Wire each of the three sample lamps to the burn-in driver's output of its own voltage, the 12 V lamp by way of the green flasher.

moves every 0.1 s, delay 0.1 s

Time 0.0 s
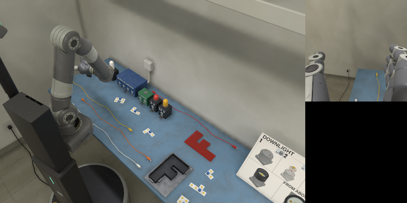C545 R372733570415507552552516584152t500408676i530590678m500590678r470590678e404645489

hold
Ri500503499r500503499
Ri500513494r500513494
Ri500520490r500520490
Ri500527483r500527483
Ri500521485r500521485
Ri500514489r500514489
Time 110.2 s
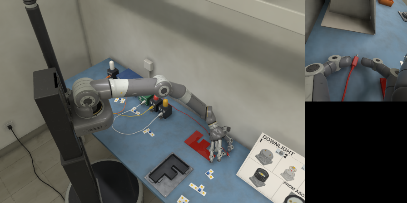C545 R613828460544558431426480436020t500477658i530623659m500521660r470625657e510723497

R501503499
hold
hold
Rt500504500i500502498m500496500
R500502500m500495500
Rt500505500
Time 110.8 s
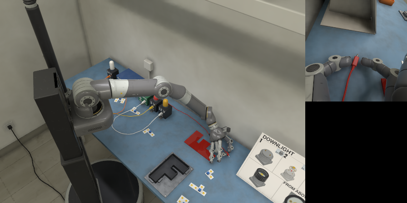C545 R614829460544558431426480436017t500479658i530623659m500519660r470625657e510724496

R499502499t500504500m500495500
Rt500504499m500495500
Rt500504499m500499500
Rt500501498i500502498m500496498r500499501
Rt500506496i500499501m500488493r500494505
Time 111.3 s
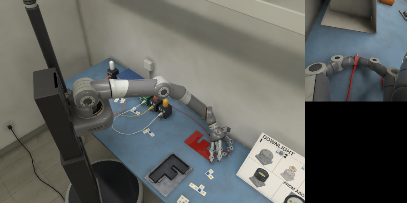C545 R614829460544558431426480436008t500483658i530622659m500515660r470625657e510724496

Rt500510494i500495504m500481488r500493506
Rt500512493i500492506m500480487r500493506
Ri500505496r500506495
hold
Ri500508493
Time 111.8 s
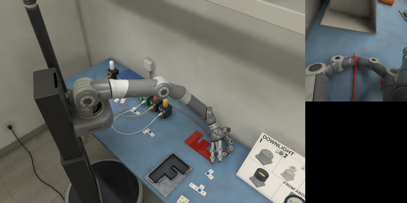C545 R614829460544558431426480436005t500484657i530621661m500512659r470622660e510724496

Ri500504496
Ri500505496
Rr500501499
hold
hold
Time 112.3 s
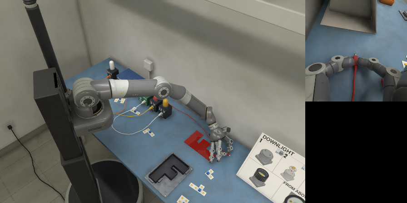C545 R614829460544558431426480436005t500484657i530626655m500512659r470626655e510724496

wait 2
Rt500506497m500490495
R499500499t500500499m500499500
Rt500498500m500501500
Rt500497500m500503500
R500500500501498500500t500496500m500504499
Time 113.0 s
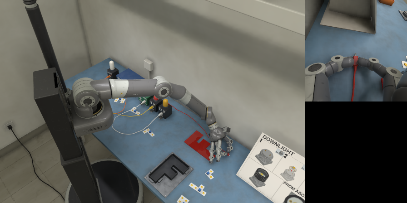C545 R614829460544558431426480436007t500483657i530627655m500513660r470626655e510724496

R500501500502496500500t500494501i500499501m500506500r500499500
R500501500503494500500t500493501r500499501
R500502500504493500500t500494501i500498502m500504501
R499502500504492500500t500495501
R499502500504492500500t500496501r500499501
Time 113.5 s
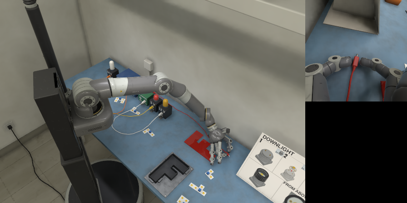C545 R614829459550560438432483429019t500477657i530626656m500519659r470626656e510717497

R499502501503494501500r500499501
R499502500502496501500
Rt500498502
R499502501501499500500t500499502
hold
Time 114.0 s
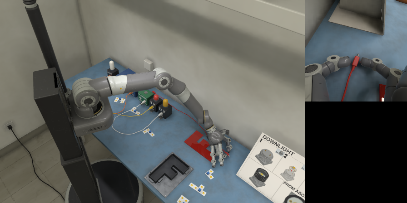C545 R614830459555564446439487422022t500475658i530625657m500520660r470625657e510711500

Rr500499501
Rt500504500m500496500r500499500
Rt500505500m500495500
Rt500505500
Rt500505500m500495500
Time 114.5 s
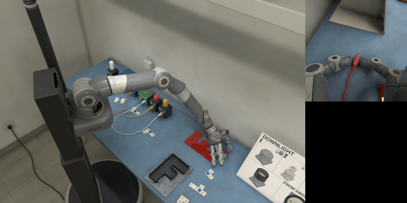C545 R613830460556564447439487421014t500479658i530625657m500516660r470623658e510711500

Rt500504500m500495500
Rt500501500m500501500
Rt500503497i500497503m500493496r500501500
Rt500508494i500493506m500485490r500497503
Rt500512492i500493506m500479487r500492506
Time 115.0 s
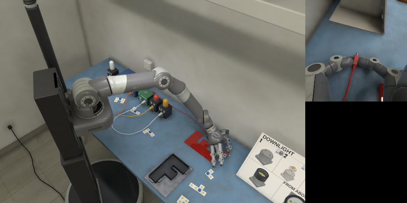C545 R613830460555564447440487421008t500481657i530624658m500513659r470624658e510711500

Rt500511494i500492506r500492507
R501502500t500512494i500492506m500480489
Ri500492506r500492506
Rt500512494i500492505r500490508
Ri500492505m500480488r500491507
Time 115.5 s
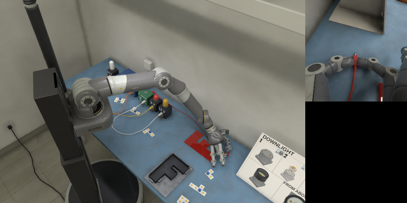C545 R613830460555564446439486422006t500482657i530611668m500512659r470622660e510711499

Ri500492505r500492506
Ri500492505
hold
Ri500509494r500505496
Ri500513492r500508493
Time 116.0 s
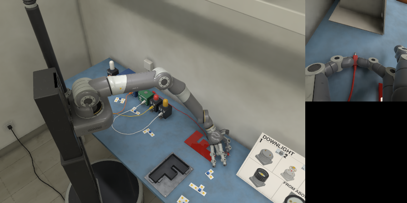C545 R613830460555564446439486422006t500482657i530601674m500512659r470621660e510711499

Ri500513492r500510491
Ri500512491r500507493
Ri500509493r500501500
Ri500505496r500496504
Ri500505496r500495505
